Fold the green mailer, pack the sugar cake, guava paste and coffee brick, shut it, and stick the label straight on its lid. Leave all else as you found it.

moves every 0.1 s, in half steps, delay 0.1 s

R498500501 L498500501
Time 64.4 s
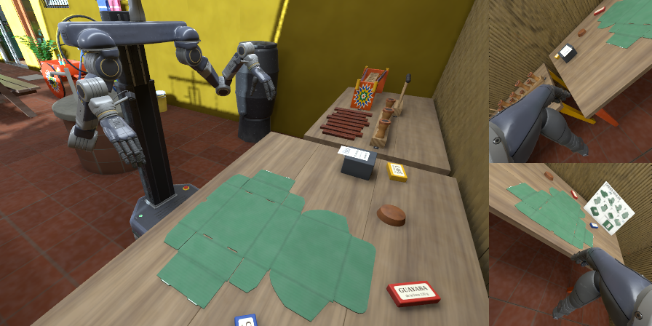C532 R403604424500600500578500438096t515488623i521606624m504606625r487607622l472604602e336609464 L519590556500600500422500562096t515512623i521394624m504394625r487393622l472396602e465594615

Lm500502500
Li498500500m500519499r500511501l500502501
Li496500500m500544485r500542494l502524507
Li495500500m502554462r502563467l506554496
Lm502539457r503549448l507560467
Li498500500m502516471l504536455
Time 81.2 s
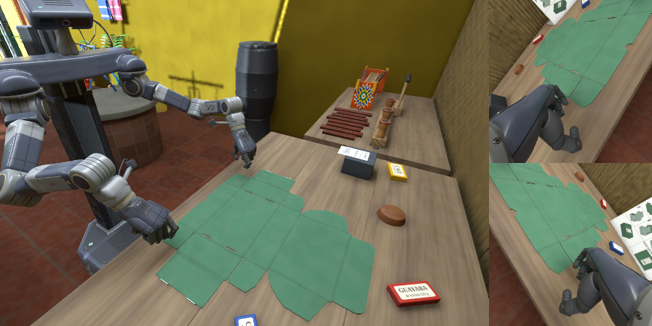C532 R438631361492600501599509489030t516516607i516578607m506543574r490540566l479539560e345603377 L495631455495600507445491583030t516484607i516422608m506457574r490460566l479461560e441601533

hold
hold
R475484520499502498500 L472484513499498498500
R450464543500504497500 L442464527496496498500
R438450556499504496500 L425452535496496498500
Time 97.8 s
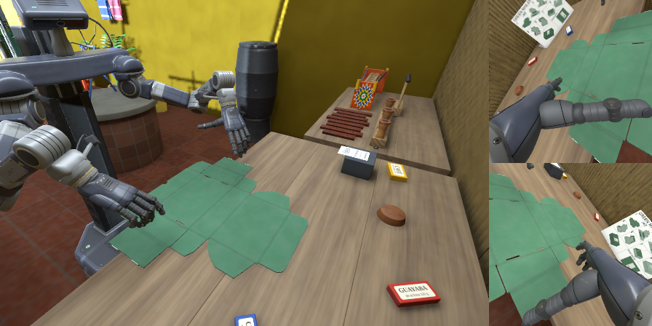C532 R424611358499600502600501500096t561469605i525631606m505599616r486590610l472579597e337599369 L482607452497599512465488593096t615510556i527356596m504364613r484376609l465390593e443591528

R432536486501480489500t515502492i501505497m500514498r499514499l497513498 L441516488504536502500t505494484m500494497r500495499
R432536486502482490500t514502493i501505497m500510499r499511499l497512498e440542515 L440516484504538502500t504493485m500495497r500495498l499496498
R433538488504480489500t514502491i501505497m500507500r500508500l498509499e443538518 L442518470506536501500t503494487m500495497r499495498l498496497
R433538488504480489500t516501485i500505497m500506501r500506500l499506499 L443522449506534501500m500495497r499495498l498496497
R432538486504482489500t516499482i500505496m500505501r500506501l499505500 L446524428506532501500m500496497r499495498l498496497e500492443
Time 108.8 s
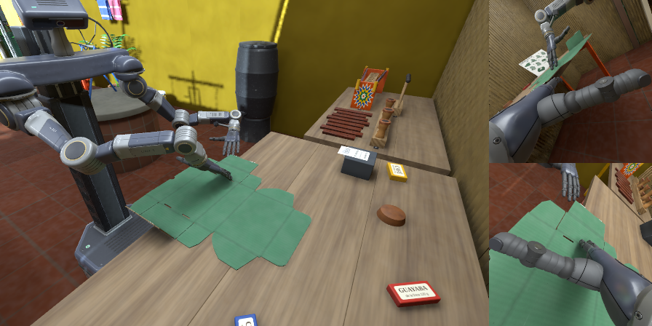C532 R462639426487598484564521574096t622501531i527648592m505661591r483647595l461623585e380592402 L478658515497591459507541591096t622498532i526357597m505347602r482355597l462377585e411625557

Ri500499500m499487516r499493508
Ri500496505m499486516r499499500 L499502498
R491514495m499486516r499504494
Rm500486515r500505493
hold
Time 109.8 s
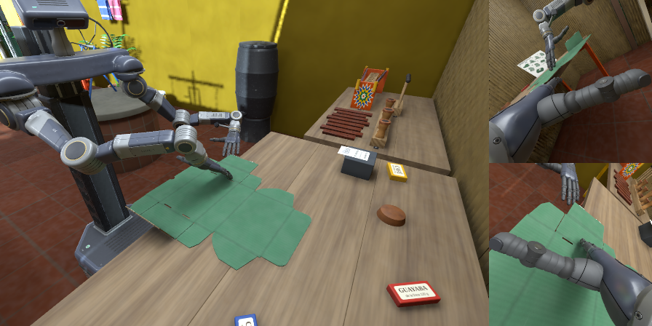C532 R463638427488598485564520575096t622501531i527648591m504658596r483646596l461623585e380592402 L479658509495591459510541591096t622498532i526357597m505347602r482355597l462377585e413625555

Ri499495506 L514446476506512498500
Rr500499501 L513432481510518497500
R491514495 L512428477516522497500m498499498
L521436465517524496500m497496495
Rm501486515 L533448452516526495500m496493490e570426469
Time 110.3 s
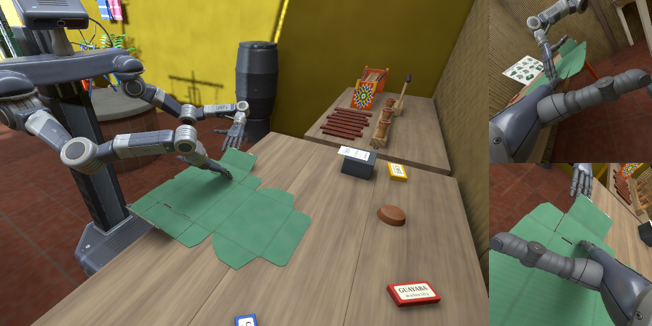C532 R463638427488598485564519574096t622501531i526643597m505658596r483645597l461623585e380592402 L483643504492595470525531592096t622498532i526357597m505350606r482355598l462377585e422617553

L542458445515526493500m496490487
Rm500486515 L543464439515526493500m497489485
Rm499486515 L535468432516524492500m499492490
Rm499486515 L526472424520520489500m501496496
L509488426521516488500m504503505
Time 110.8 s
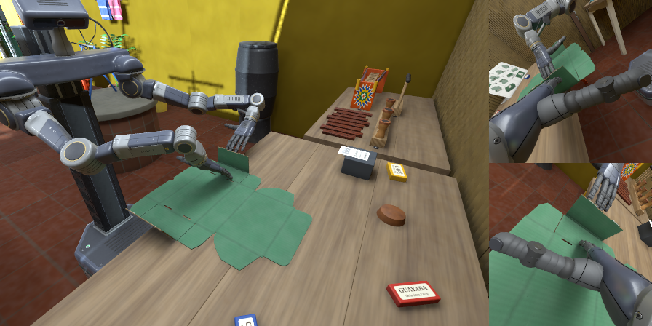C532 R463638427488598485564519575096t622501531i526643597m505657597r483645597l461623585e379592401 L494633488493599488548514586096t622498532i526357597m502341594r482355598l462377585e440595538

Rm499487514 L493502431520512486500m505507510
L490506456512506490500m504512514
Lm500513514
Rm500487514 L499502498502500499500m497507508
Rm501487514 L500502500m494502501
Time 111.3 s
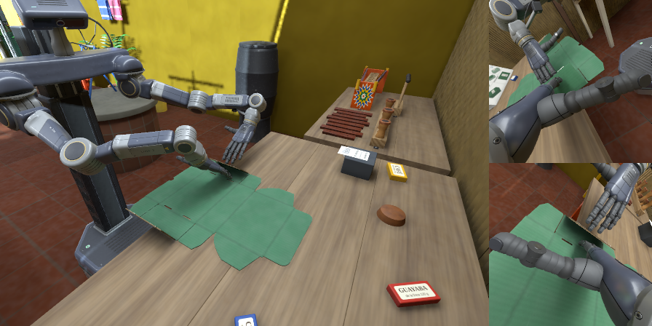C532 R463638427488598485564519575096t622501531i526643597m504657597r483645597l461623585e380592402 L493633477500600499555501583096t622498532i526357597m507352609r482355598l462377585e443591527

Lm492495493
Rm502488514 Lm491494493
hold
Rm502486515 Lm498494493
Lm505494493
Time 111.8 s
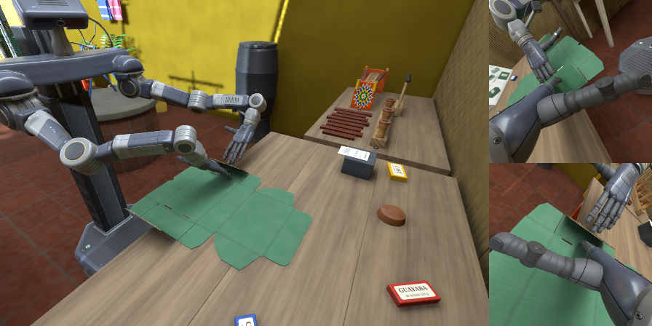C532 R463638427488598485564519575096t622501531i526643597m505657597r483645597l461623585e379592401 L493633477500600500556500583096t622498532i526357597m498348604r482355598l462377585e443591527

R492512496m501486515 L500498500m511495493
R489484496m500485515 L505490512500498500500m515495492
R485454497494502508500 L509482524500496500500m515496492
R465456511497506503500m499487511e486492470 L511476532502496499500m507495492
R441472523500510497500m499502498 L511474535502496499500m496495492
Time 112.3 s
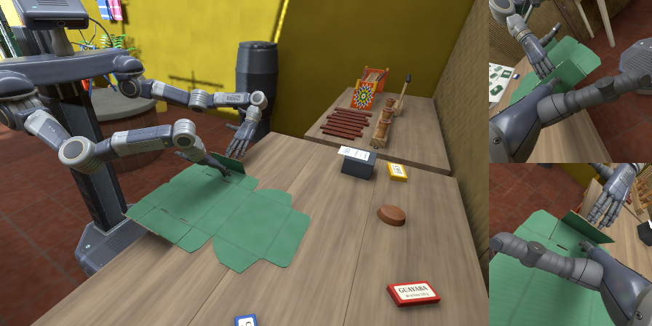C532 R461632427486598484564521573096t622501531i526643597m505643612r483645597l461623585e380590401 L495631480500600499554501584096t622498532i527357597m515343597r482355598l462377585e443590528

R423488526505514493500m499510491 L506472536500494500500m485495492
R413498533508516491500m500511490 L497472541498490501500m485498496
R405504536510518490500 L484474547498488501500m493501502e489514556
R402506539510518490500m500503497 L468480547498488501500m501503504e479530566
R402506539511518488500 L460484546496488501500m504503505e474540563
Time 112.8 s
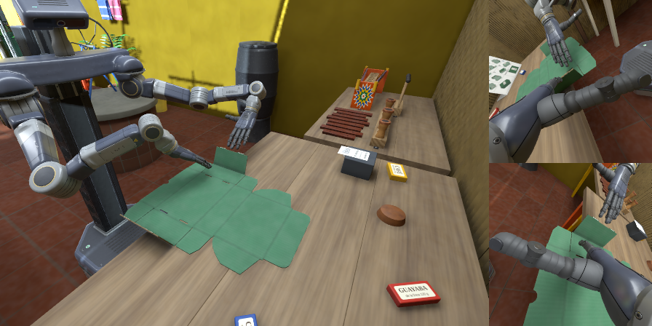C532 R436631437494600492577510563096t622501531i526643597m504653603r483645597l461623585e359607386 L494623493499600499546502589096t622498532i527357597m501342596r482355598l462377585e441591542

R402506539511518488500 L459486544496488501500m503505506e469540557
R402506539510518490500 L459486544497488503500e469530554
R402508539510518490500 L459486541497488503500e469518559
R407506538510516490500 L460488540497488503500e468506562
R414506534508514491500 L467488535497490503500e470498555
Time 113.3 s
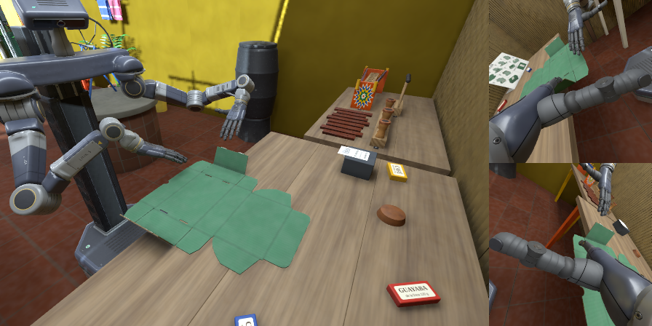C532 R412632447505600501587495549096t622501531i526643597m504654602r483645597l461623585e342622387 L484619504499600495536505593096t622498532i527357597m504347602r482355598l462377585e434598555

R433504526506512492500 L475492526497492503500e476498540
R466502512 L486496511e490498519
R491500502
L500500500
hold
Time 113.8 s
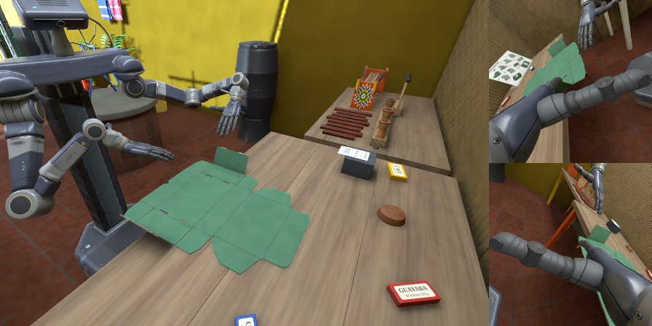C532 R401633451510599505590489543096t622501531i526643597m504654602r483645597l461623585e329631392 L479618508498600494531507595096t622498532i527357597m504347602r482355598l462377585e429598564

hold
hold
R496502501 L497498500
hold
R497500500
L497498500
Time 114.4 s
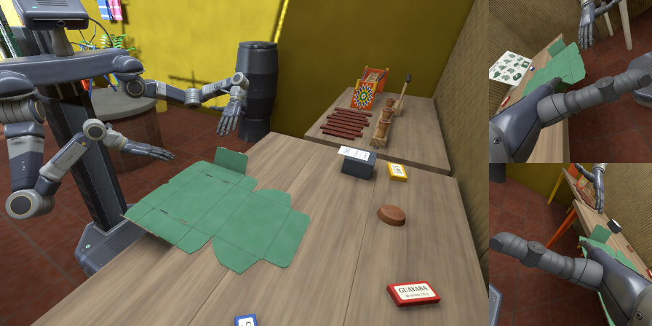C532 R401633452509599505590490543096t622501531i526643597m504654602r483645597l461623585e329631392 L479618509498600494531507595096t622498532i527357597m504347602r482355598l462377585e429598564

hold
hold
B505501500
B516503499
B529506498
B540509497
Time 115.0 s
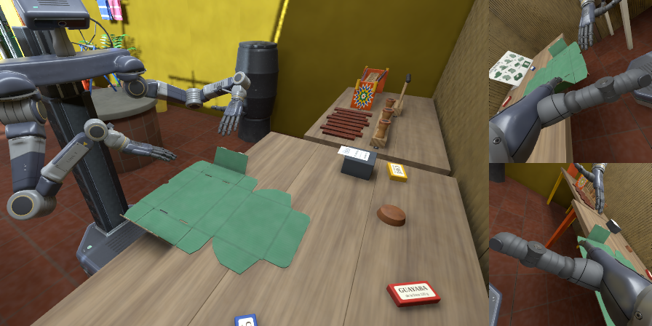C532 R404633450510599504590489543096t622501531i526643597m504654602r483645597l461623585e332631391 L483617507498600493531507595096t622498532i527357597m504347602r482355598l462377585e432598563

B547510497
R500500500 B550511496
B550511496
B546510497
B539508498
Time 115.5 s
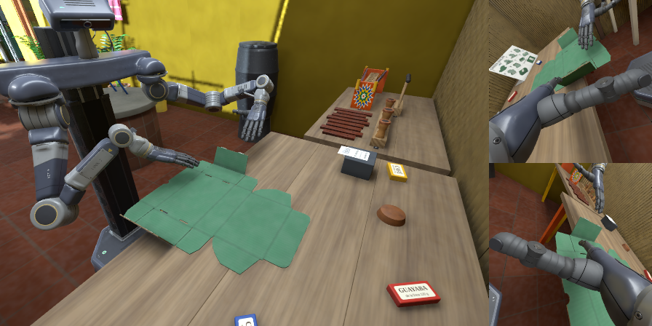C532 R433633439509599504590490542096t622501531i526643597m504654602r483645597l461623585e360631381 L512618494497600494533507594096t622498532i527357597m504347602r482355598l462377585e462598551

B529506498
B517504498
hold
L494496502
hold
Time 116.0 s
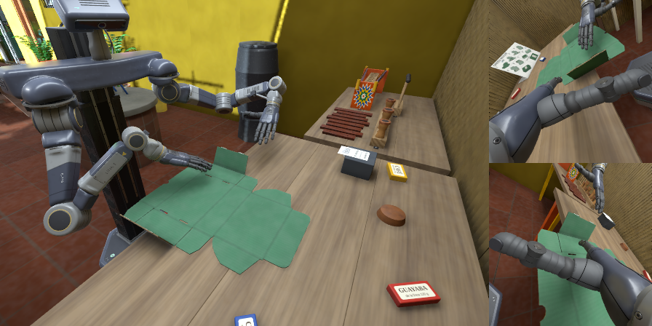C532 R440633435509599504590490541096t622501531i526643597m504654602r483645597l461623585e368631378 L520618491497600494533507594096t622498532i526357597m504347602r482355598l462377585e471598547

hold
hold
hold
hold
R473514489 L498516476494500502500
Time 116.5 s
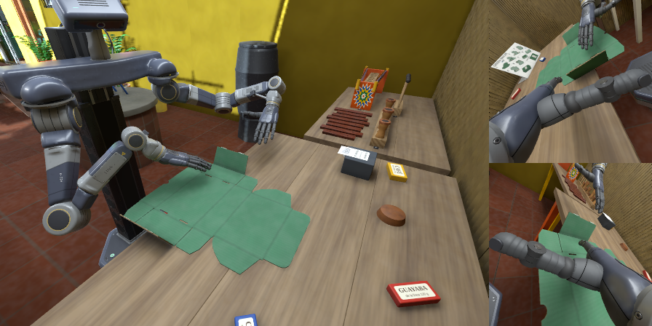C532 R440633435509599504590490541096t622501531i526643597m504654602r483645597l461623585e367631378 L520618491498600494533507594096t622498532i526357597m504347602r482355598l462377585e471598547

R449530479500502497500 L499536449488500505500
R444532482502502496500e387516517 L499546436484500505500
R446532482502500496500e391476478 L502552436481500505500
R455536483500500497500e405454456 L505562439481502505500
R471536490e441458463 L507578448479504506500
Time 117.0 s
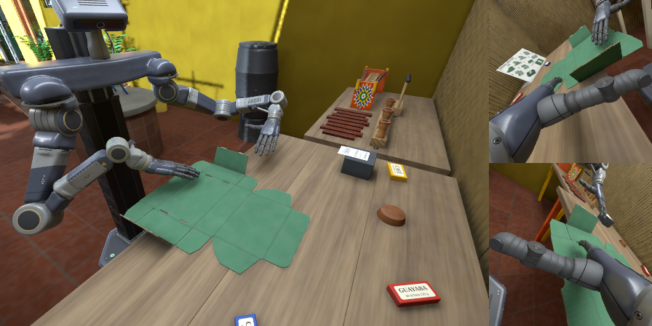C532 R428641431513599505590486540096t622501531i526643597m504654602r483645597l461623585e344632379 L521630476493598480533521592096t622498532i526357597m504347602r482355598l462377585e471605541

R487532497501500502500e471476480 L508588460479506506500
R496530501 L509588470482508507500
R498524501 L503568466485510504500
R499514498m501497503 L492534452491512502500
L483510439497514500500
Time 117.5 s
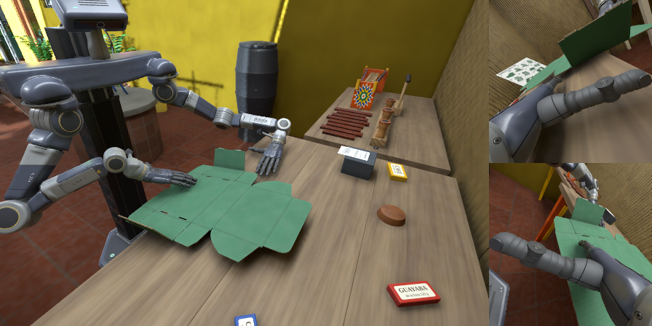C532 R426649430513599506590486540096t622501531i526643597m504654601r483645597l461623585e334626374 L522651464484593466538538584096t622498532i526357597m504347602r482355598l462377585e472611528

R497502500m501497503r499499502 L477502431500516500500
Rm501496504r499498504 L473500429500514500500
Rm501495505r498497504 L474498433499510498500e507498468
L474498443497508500500e505498475
Rm499499502r498504495 L472498450498506501500
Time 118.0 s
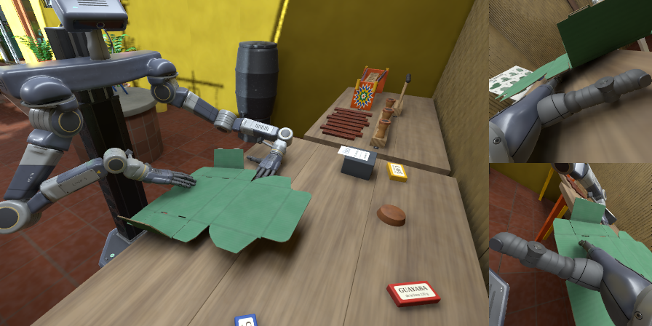C532 R426649430513599506590486540096t622501531i526643597m505651604r482643600l461623585e334626374 L515651445480592467548539578096t622498532i526357597m504347602r482355598l462377585e475610517

Rm498501500r499505493 L475500461500504500500
Rm498502498r499505493 L486500480
Rm497504495r500504494 L496498495
Rm497505494r501503496
Rm498504495r501502498
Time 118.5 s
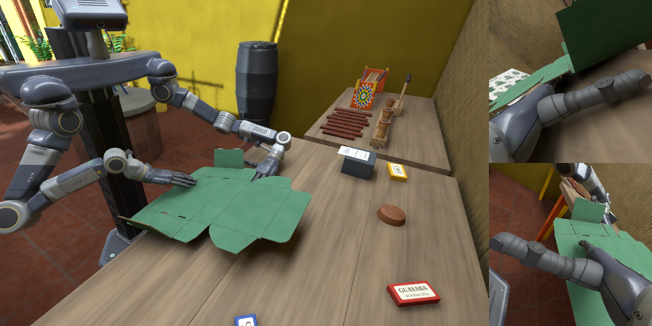C532 R426649430513599506590486540096t622501531i526643597m503655601r481647595l461623585e334626374 L512651438479592467550539577096t622498532i526357597m504347602r482355598l462377585e475611513

R498500501m500501499r501500499
Rm502498503r500499501
R498494504500502500500m502497504r500497503 L497498500497500503500
R498484507500508500500 L491492495488500507500
R501472507500512500500 L484486493483502511500
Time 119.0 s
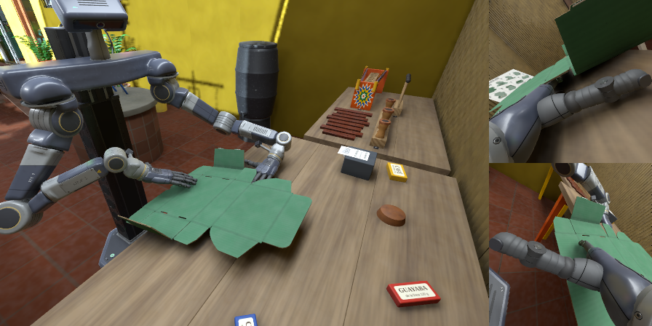C532 R426648430512599505591486539096t622501531i526643597m504655601r482646596l461623585e335626375 L511651438477591465550542576096t622498532i526357597m504347602r482355598l462377585e475611513

R505462506500514503500m500499501 L481478492483504511500
R511460501498514507500 L484476493485502510500i501499500
R518466493496514511500 L490486498i501500501
R521472488497514515500
R523474487497514518500e600502499 Li500501500
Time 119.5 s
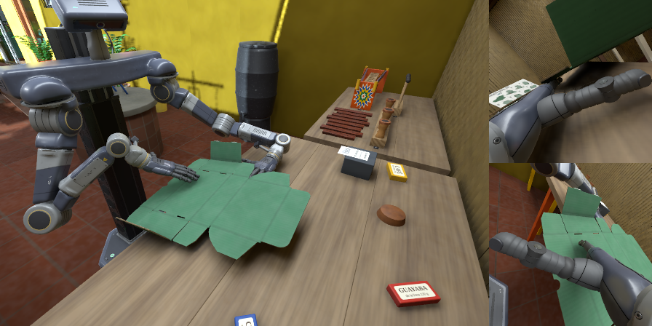C532 R429639430506600503596493526096t622501531i526643597m504653602r482645597l461623585e348635383 L508646436470584455547554570096t622498532i527356597m504347602r482355598l462377585e473614512

R532468482495518519500e623462454 Li500499498m500499499
R541456477495520522500e635438444 Li500499499
R545454479495522525500e628428460
R545460479496522527500e606420465 Li499501501
R536496481498518523500e557434466 Li499500500m500500501
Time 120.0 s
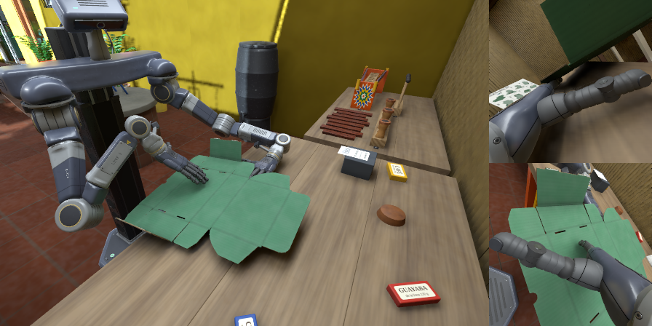C532 R439628423481598500598519506096t622501531i526643597m504654602r482645597l461623585e386620373 L508647436470584455547554570096t622498532i527356597m504346602r482355598l462377585e473614512

R524538485498512517500e511468476 Li500500499
R502554490499506511500e482502494 Lm500501501
R483550496m497498501e466522502 Lm500501500
R475554497499502506500m494496505 L497494500497502500500i506492490
R470556498m492489513r500498503 Li509488486m500499499
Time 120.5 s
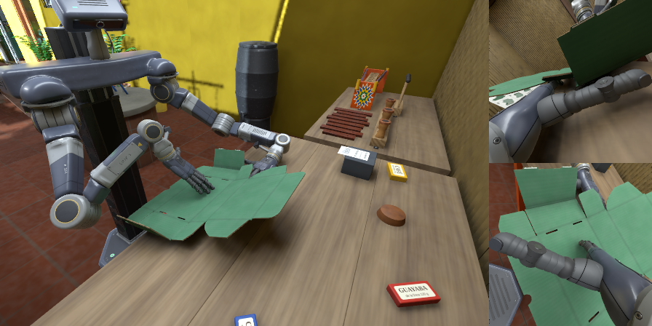C532 R441636422478597500597522500096t622501531i526643597m507661591r482648594l461623585e383618370 L508647436470585456546553571096t622498532i524363603m504348603r482355598l462377585e473614512

R475546497m490487516r501493509 Li510488486
R480534498i501497504m489487517r501491511 L497488500496502501500i509489485
Ri501493508m489487517r501488514 Li507492488
Ri502492510m489487517r502487515 Li504496493
Ri503491510m492487516r502487514 Li501495493
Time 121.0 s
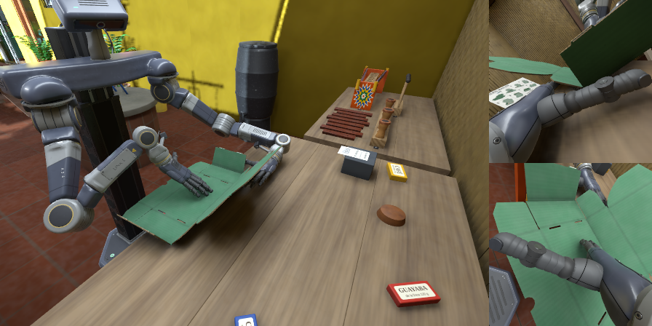C532 R439640422481598499598519501096t622501531i526646594m501662590r482648593l461623585e376623371 L508647436470585456547553571096t622498532i530356597m504347602r482355598l462377585e473614512

Ri503490511m497487516r502487513 Li498495493
Ri503487513m500487516r502487513 L497494500i496495493
Ri503487513m503487516r501489512 L496492501505504496500i497495493
Rm504486516r500491510 L494488505512504490500i501495493
Ri501489510m505486516r499491510 L491476505519506485500i506495493
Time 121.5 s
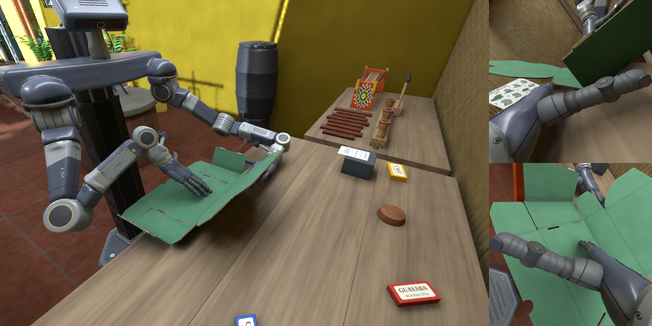C532 R439639421482598499598518500096t622501531i528643598m504659595r484645597l461623585e376623371 L508647436471587459549550572096t622498532i522356597m504347602r482355598l462377585e474613512

Ri499492508m504486516r497491509 L487464500523508481500i512496493e515476516
Ri497494505m503486515r495492508 L483454496523510481500i514496493
Ri495496504m503486515r494492507 L478450492523510481500i514497493
Ri493497502m502486515r492494505 L475454492522510482500i512496493
Ri493498502r492495504 L475460492520510484500i507496493
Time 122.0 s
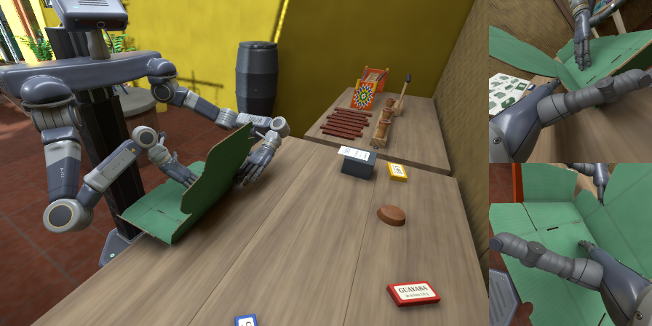C532 R439639421483598499598517500096t622501531i527642597m504658595r482645598l461623585e376623371 L505636437486598483560522577096t622498532i532356597m504347602r482355598l462377585e478606516

R487534500501502514500i494499501 L475470492515508487500i501495493
R492542499501504504500i495499502m505486516r495494505 L474480493509504492500i494495493
R494548499502504496500i497497504m507486516r497494506 L472484494508502494500i490495492
R496550501501504492500i501496505m509486516r499494507 L472484494509500492500i491495492
R498552501501504489500i504496505m510485515r501495507 L471484493511500491500
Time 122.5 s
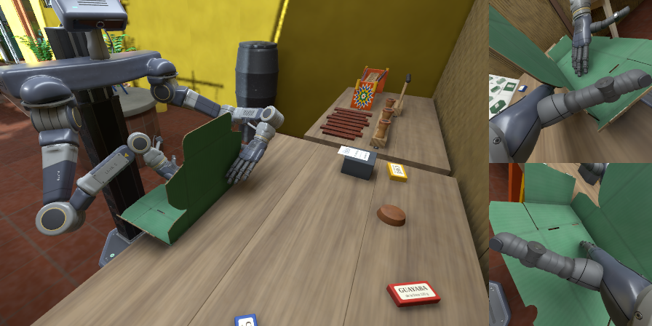C532 R439643422497600499600503499096t622501531i523644596m503658596r480645597l461623585e368627373 L499630436494600493563509577096t622498532i521353592m504347602r482355598l462377585e479603516

R500552503503504487500i506496505m511485515r502495507 L469484494510500490500i506496493
R501552504501504486500i507496504m510485515r502495506e444508510 L469488500508500491500i514498497e505492509
R504550507500502487500i506497502m507486514r501498502e454498501 L467492501508498494500i514500499e503492510
R504548507500500490500i505504493m503486513r499504494e464496501 L469494500511498494500t500502497i514501500
R504546507499498493500i503505493m500486514r497505493e474496500 L471496503508500494500i513506506
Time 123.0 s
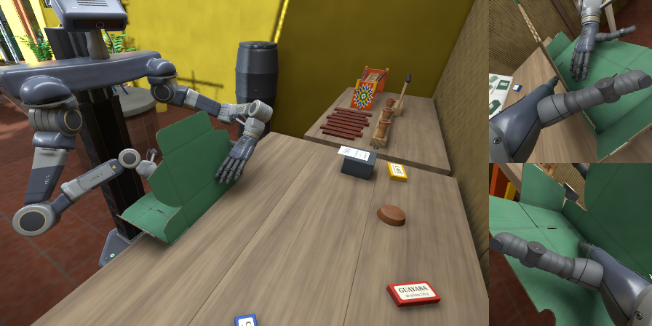C532 R442649422527596498596473493096t622501531i529643598m508654601r484644598l461623585e347631376 L492627436502600502561498579096t622499534i527350588m504347602r482355598l462377585e480602518

R501538507500496500500i499505493m497486513r496505493 L465500505509498492500t499502494i509514515
Ri495505492m496487513r496505493 L461504509514498491500t499503491i504513514
Ri493505492m497486514r498505493 L466510512515498490500t499503495i495511512
Ri493505492m498487514r501500499l498501498 L475516513514498491500t500501500i488507508
Ri499500500m500487514r503496505l497502496 L479520512512500493500t500500503i486504504
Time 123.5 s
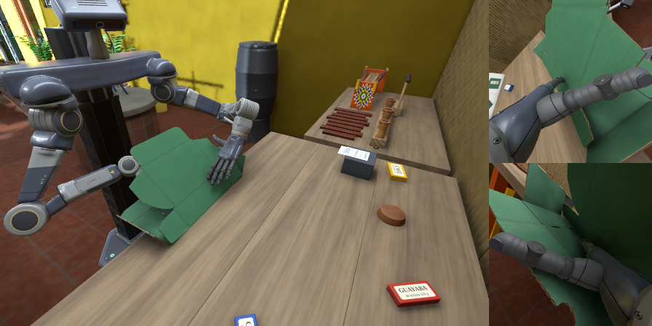C532 R443653423535594498594465495096t622501531i524649590m502657597r479651589l461624584e341629376 L484627438507599510558488580096t622500528i530360600m504347602r482355598l462377585e479602520

Ri503497505m503487515l497502496 L482526510511502494500t500500503i487501501
Ri504494508m505486515r502501499l500499500 L488524505508502494500i494499498
Ri502495506m507485515r503503495l503498503 L494520499508500494500t500500501i505498499
Ri502495506m509485515r503505493l503498504 L497512500i514497497m504501501
Ri502491510m509485515r501503495l502499502 Li514495494m507502501
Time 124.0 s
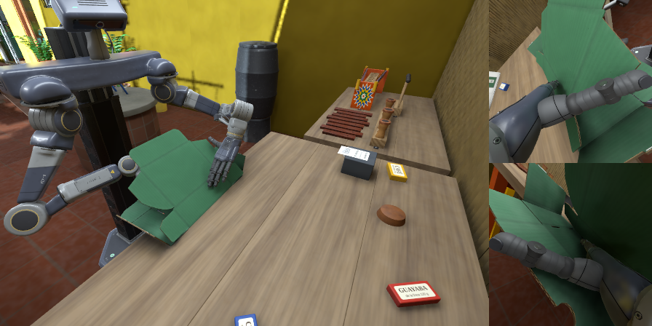C532 R443653423534594498594465494096t622501531i527647592m504657597r483650592l460624583e341629376 L481630440509599512557485581096t622499531i515356596m502346601r482355598l462377585e478604522

Ri501487513m508486514r499499501 Li514495494m507503502
Ri500487514m507487514r498497504l500499502 Li514496494m506504503
Ri498488513m505489512r498498503l499498502 Li514496494m504504505
Ri497489512m503490511r498501498l500499501 Li514497493m502505507
Ri495487513m501489512r497504494 Li514497493m499505507
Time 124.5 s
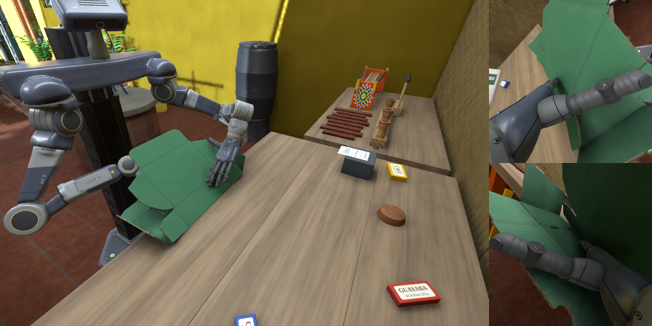C532 R444652423535594498593465494096t622501531i528645596m506655599r483648595l461622586e341629376 L482630440509599513555484582096t622499531i523351589m507346601r482355598l462377585e478604522

Ri495487512m500490512r497505493l500501499 Li514499497m497506507
Ri495488512m500489512r499504494 Li514501499m495506507
Ri496487512m501487514r501498502 Li513503502m495505506
Ri498486513m503491510r502496505l501500500 Li513505506m498503503
Ri500486513m504492509r502494507 Li513506507m502494493
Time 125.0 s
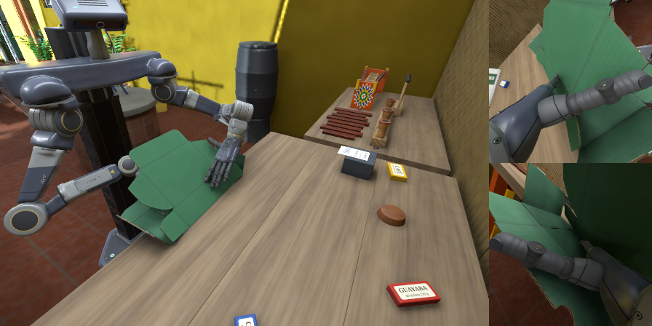C532 R444652424535594499593465495096t622501531i525644596m503655600r481649592l461624584e341629376 L482630440509599513555484582096t622499531i526350587m500350607r482355598l462377585e478604521

Ri501487512m506494507 Li513507508m507494493
Ri502487512m507495505r501498503 Li512510511m510494493
Ri503488512m507496504r500497505 Li511513514m503497495
Ri502489511m505496504r500495507 Li511514515m498500499
Ri501490511m503493507r499492510 Li511514515m496502502
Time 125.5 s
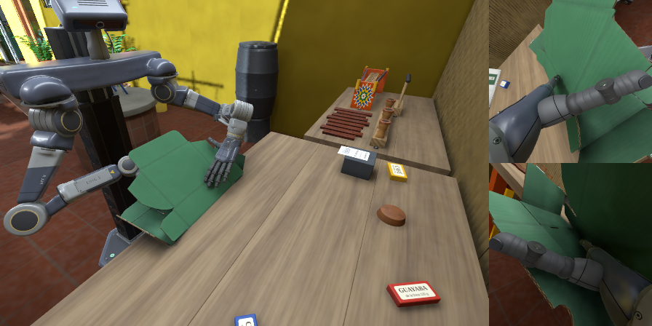C532 R443652423535594499594465494096t622501531i528645595m506656598r483647595l462623585e341629376 L481630439509599513555484582096t622499531i527351590m508344599r482355598l462377585e478604521

Ri500490511m501490510r498491510 Li511514514
Ri499490511m499487513r496496505 Li511514514
Ri497488512m497489512r494501498 Li511514514m500501501
Rm497492510r494505493 Li511514514
Ri498489511m498493509r496505493
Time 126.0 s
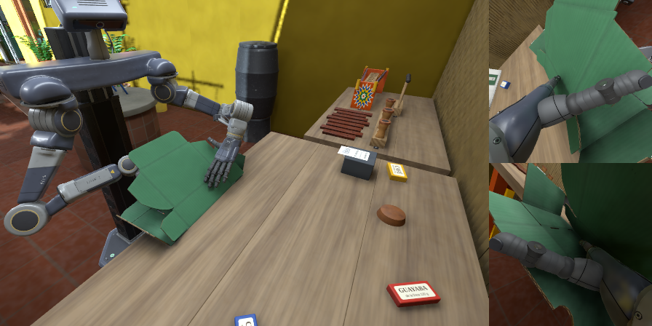C532 R444652423535594498594465495096t622501531i526644596m503655599r479647595l462623585e341629376 L481630439509599512555485582096t622499531i527353592m504347602r482355598l462377585e478604521

Ri500489510m499491511r499505493
Ri501489511m501487514r503500500
Ri503488512m502491511r504496505
Ri504487513m503494507
Ri504487513m503496505r502501499
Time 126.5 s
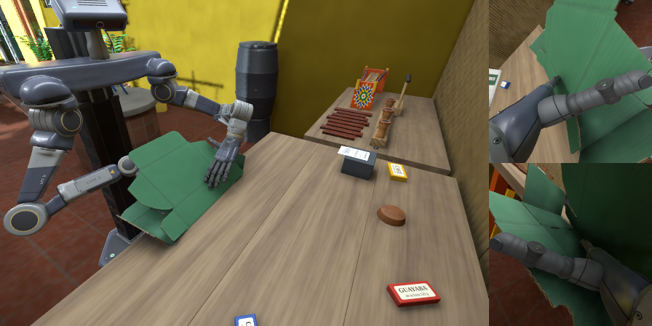C532 R443652423535594499594465495096t622501531i527645595m504656599r481647595l462623585e341629376 L481630439509599512555485582096t622499531i527353592m504347602r482355598l462377585e478604521

Rm503498502r502505493
Rm501499501r502505493
Ri501486513m500499501r500502496 Li510514514
Ri500486513m498495505r499497504l498498502
Ri498487513m497493508r499494508l497497503
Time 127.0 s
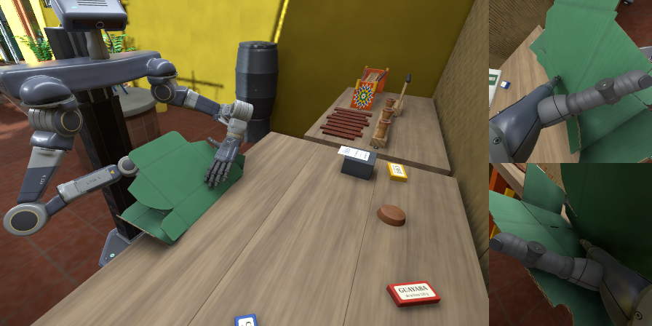C532 R443653423534594499594466494096t622501531i528646594m506658596r483651589l462624584e341629376 L481630439509599512555485582096t622499531i527353592m504347602r482355598l462377585e478604521

Ri498488512m496489512r500495507l496496504
Ri498490511m497487514r500495506l497496504
Ri499491510m498488513r501493508
Ri501493508m499489512r502491510l500498502
Ri502493508m501489512r503489511l501500501
Ri503493508m502490512r503488512l503501499
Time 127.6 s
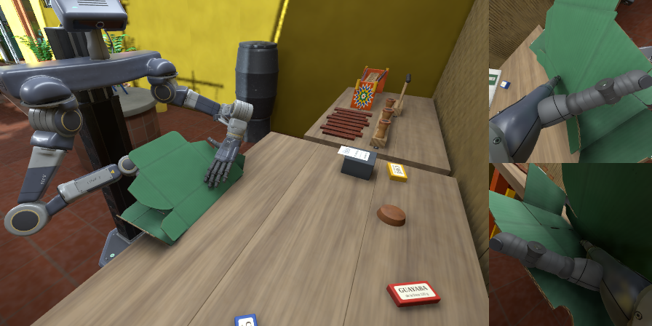C532 R444652423535594498594465495096t622501531i526645595m503655599r482646596l459621587e342629376 L481630439509599512555485582096t622499531i527353592m504347602r482355598l462377585e478604521

Ri504493508m503490512r503487513l503502498
Ri503492509m503487513r503487513l502503496
Ri502492509m502493508r502487513l500504494
Ri501491509m501496504r501487512
Ri499493507m500497503r499488511l498504495
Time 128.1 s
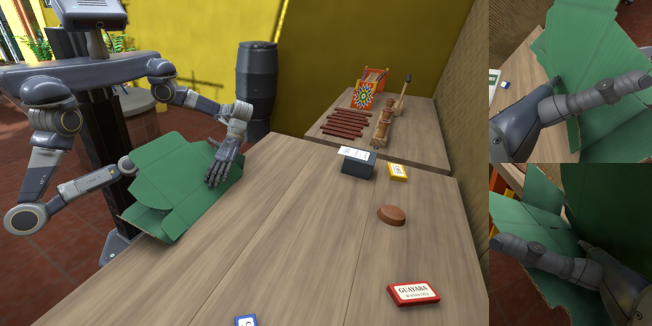C532 R444652423535593498593465495096t622501531i528644597m506655601r484645598l462623586e341629376 L481630439509599512555485582096t622499531i527353592m504347602r482355598l462377585e478604521

Ri499496504m498498501r498490510l499502497
Ri498496504m498496503r497489510
Ri498495505m498493507l500500499
Ri499493507m499491511r498488512
Ri500491509m500493509r500487513
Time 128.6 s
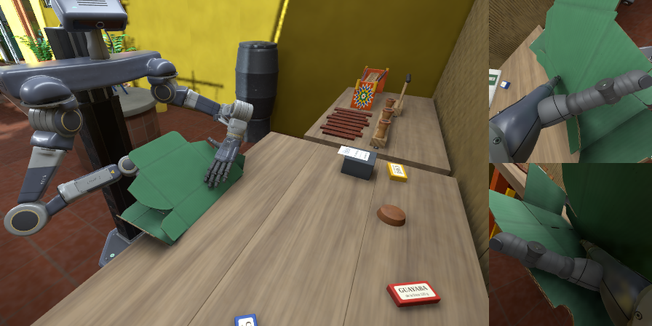C532 R444652423535594498594465495096t622501531i526645594m503656598r481646596l461624585e342629376 L481630439509599512555485582096t622499531i527353592m504347602r482355598l462377585e478604521

Ri501490511m502493509r501488512
Ri503491510m504491510r502488513
Ri504492509m504490512r503488512
Ri504491510m504488513r503487512
Ri502490510r502490510
Ri501490510m502494507r501489510
